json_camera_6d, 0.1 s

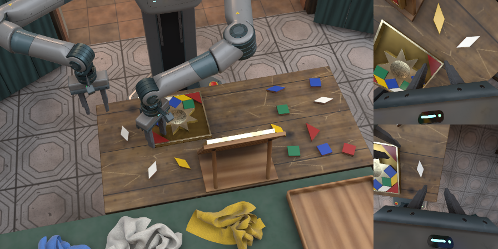R -318 -56 1736, 5 59 81, -98 17 -6, 57. L -106 48 1758, 6 59 81, -57 68 -46, 57. Base. Camera 1471, -5 -59 -81
{"right": {"position": [-0.318, -0.056, 1.736], "rotation": [0.175, 0.789, -0.589, -0.983, 0.171, -0.063], "gripper": 0.057}, "left": {"position": [-0.106, 0.048, 1.758], "rotation": [0.817, 0.437, -0.376, -0.574, 0.679, -0.457], "gripper": 0.057}, "base": [0.000, 0.000, 0.000]}

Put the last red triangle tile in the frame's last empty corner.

{"right": {"position": [-0.318, -0.056, 1.737], "rotation": [0.175, 0.788, -0.590, -0.983, 0.170, -0.064], "gripper": 0.057}, "left": {"position": [-0.077, 0.035, 1.749], "rotation": [0.786, 0.472, -0.400, -0.616, 0.656, -0.436], "gripper": 0.057}, "base": [0.000, 0.000, 0.000]}
